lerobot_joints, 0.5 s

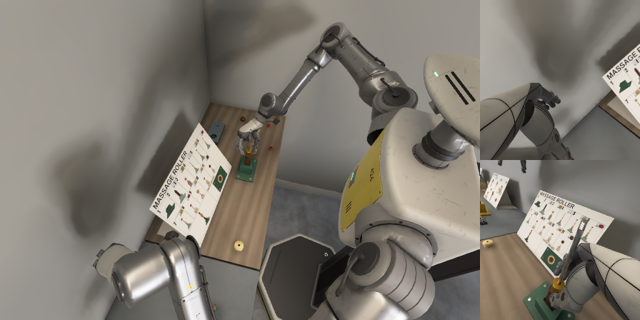R joints 70 74 -115 110 -16 2 118, 512 -220 150, -21 28 -94, 81 59 0, 34, tips 14 24 134, 26 74 136, 6 74 136, -11 45 65. L joints 23 53 -2 126 47 -97 36, 582 397 340, 0 0 -100, -100 0 0, 104, tips 9 10 133, 25 -112 135, 7 -113 135, -11 -113 131. Torso joints 842. Base. Camera 304 431 982, 21 -56 -80, -92 -40 4
{"right_j1.pos": 70.4, "right_j2.pos": 74.5, "right_j3.pos": -115.2, "right_j4.pos": 110.4, "right_j5.pos": -16.0, "right_j6.pos": 2.5, "right_j7.pos": 117.6, "right_grip.pos": 33, "right_thumb_x.pos": 14.2, "right_thumb_y.pos": 23.9, "right_thumb_z.pos": 134.3, "right_index_x.pos": 26.1, "right_index_y.pos": 73.8, "right_index_z.pos": 135.6, "right_middle_x.pos": 6.4, "right_middle_y.pos": 73.9, "right_middle_z.pos": 135.6, "right_ring_x.pos": -10.6, "right_ring_y.pos": 45.0, "right_ring_z.pos": 65.1, "left_j1.pos": 22.7, "left_j2.pos": 53.1, "left_j3.pos": -2.5, "left_j4.pos": 126.3, "left_j5.pos": 47.3, "left_j6.pos": -97.4, "left_j7.pos": 35.5, "left_grip.pos": 100, "left_thumb_x.pos": 8.8, "left_thumb_y.pos": 9.9, "left_thumb_z.pos": 133.1, "left_index_x.pos": 24.9, "left_index_y.pos": -112.5, "left_index_z.pos": 134.8, "left_middle_x.pos": 6.5, "left_middle_y.pos": -112.6, "left_middle_z.pos": 135.3, "left_ring_x.pos": -11.3, "left_ring_y.pos": -113.2, "left_ring_z.pos": 131.3, "t1.pos": 841.7, "forward.pos": 0.0, "left.pos": 0.0, "turn_left.pos": 0.0}

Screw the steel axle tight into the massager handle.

{"right_j1.pos": 76.7, "right_j2.pos": 57.0, "right_j3.pos": -114.2, "right_j4.pos": 80.9, "right_j5.pos": -28.5, "right_j6.pos": 59.0, "right_j7.pos": 88.4, "right_grip.pos": 31, "right_thumb_x.pos": 14.2, "right_thumb_y.pos": 25.9, "right_thumb_z.pos": 134.4, "right_index_x.pos": 26.1, "right_index_y.pos": 74.4, "right_index_z.pos": 135.7, "right_middle_x.pos": 6.4, "right_middle_y.pos": 74.4, "right_middle_z.pos": 135.6, "right_ring_x.pos": -10.6, "right_ring_y.pos": 44.1, "right_ring_z.pos": 70.5, "left_j1.pos": 22.6, "left_j2.pos": 53.1, "left_j3.pos": -2.4, "left_j4.pos": 126.4, "left_j5.pos": 47.3, "left_j6.pos": -97.4, "left_j7.pos": 35.5, "left_grip.pos": 100, "left_thumb_x.pos": 8.8, "left_thumb_y.pos": 9.9, "left_thumb_z.pos": 133.1, "left_index_x.pos": 24.9, "left_index_y.pos": -112.5, "left_index_z.pos": 134.9, "left_middle_x.pos": 6.5, "left_middle_y.pos": -112.6, "left_middle_z.pos": 135.3, "left_ring_x.pos": -11.3, "left_ring_y.pos": -113.2, "left_ring_z.pos": 131.3, "t1.pos": 842.3, "forward.pos": 0.1, "left.pos": 0.0, "turn_left.pos": 0.0}
